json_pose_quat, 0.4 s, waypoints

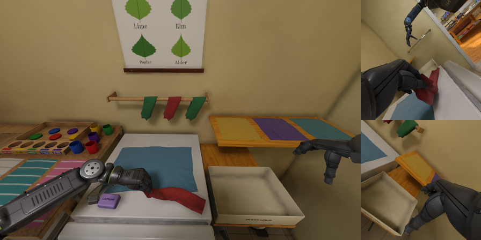R 375 -386 370, 0 0 -100, 100 0 0, 81, tips 13 -10 103, 18 89 104, 3 90 105, -11 90 102, -24 88 86. L 391 122 202, 1 -51 -86, -1 86 -51, 0, tips 14 -37 105, 18 -45 106, 3 -40 106, -10 -38 102, -23 -40 92. Base. Head 0 32. Camera 142 0 668, 85 0 -52, 0 -100 0
{"right": {"position": [0.375, -0.386, 0.370], "rotation": [0.001, -0.707, -0.707, 0.000], "gripper": 0.081, "thumb": [0.013, -0.010, 0.103], "index": [0.018, 0.089, 0.104], "middle": [0.003, 0.090, 0.105], "ring": [-0.011, 0.090, 0.102], "little": [-0.024, 0.088, 0.086]}, "left": {"position": [0.391, 0.122, 0.202], "rotation": [0.002, -0.005, 0.964, -0.267], "gripper": 0.000, "thumb": [0.014, -0.037, 0.105], "index": [0.018, -0.045, 0.106], "middle": [0.003, -0.040, 0.106], "ring": [-0.010, -0.038, 0.102], "little": [-0.023, -0.040, 0.092]}, "base": [0.000, 0.000, 0.000], "head": [0.001, 0.551]}

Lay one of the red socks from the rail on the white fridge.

{"left": {"position": [0.390, 0.165, 0.159], "rotation": [0.001, -0.006, 0.958, -0.285], "thumb": [0.019, -0.080, 0.077], "index": [0.015, -0.019, 0.092], "middle": [0.005, -0.026, 0.098]}}
